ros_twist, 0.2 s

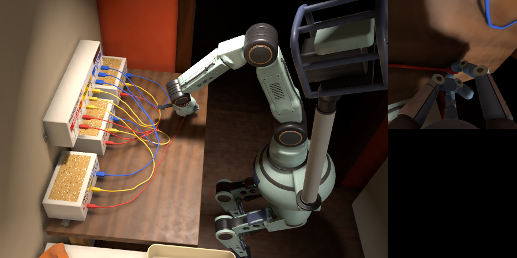R 345 -160 11, -15 -47 -87, -28 -82 50, 18, tips 0 28 103, 11 -1 142, -11 0 142. Base. Camera 345 938 1129, -2 -67 -74, -100 -5 7

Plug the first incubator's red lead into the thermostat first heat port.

twist: {linear: {x: 0.000, y: 0.000, z: 0.000}, angular: {x: 0.00, y: 0.00, z: 0.00}}
gripper: {position: 0.018}
thumb: {thumb_x: 0.000, thumb_y: 0.000, thumb_z: 0.000}
index: {index_x: 0.000, index_y: 0.008, index_z: 0.004}
middle: {middle_x: 0.001, middle_y: 0.009, middle_z: 0.002}
cmd_vel: {linear: {x: 0.000, y: 0.000}, angular: {z: 0.00}}
